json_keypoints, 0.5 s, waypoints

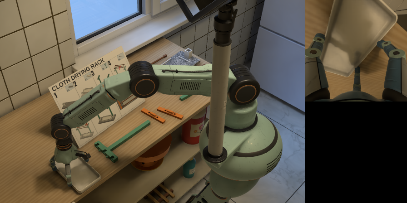R 375 561 28, 0 3 -100, 4 100 3, 124, tips 0 -86 145, 51 35 148, -51 35 148. Base. Camera -539 1035 1289, 51 -54 -67, -72 -69 0
{"arm": {"points": [375.1, 558.1, 148.3, 371.9, 489.3, 26.4, 377.5, 633.5, 30.4], "thumb": [0.0, -86.0, 145.0], "index": [51.3, 35.2, 148.4], "middle": [-51.4, 35.0, 148.4]}, "base": [0.0, 0.0, 0.000]}

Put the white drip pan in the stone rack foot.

{"arm": {"points": [366.2, 499.2, 212.8, 358.2, 439.5, 90.8, 375.2, 566.5, 94.9], "thumb": [0.0, -68.7, 150.4], "index": [45.8, 23.9, 149.6], "middle": [-46.1, 23.7, 149.5]}, "base": [0.1, 0.0, 0.000]}
